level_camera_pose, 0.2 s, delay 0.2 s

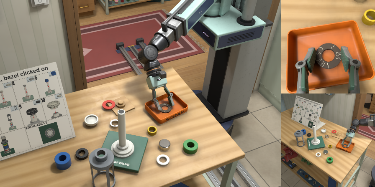R 112 999 1059, 32 67 -67, -90 0 -43, 52. Camera 1021, 1 66 75, 100 -1 0
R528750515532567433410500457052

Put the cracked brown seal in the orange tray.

R528750515532567433410500457068
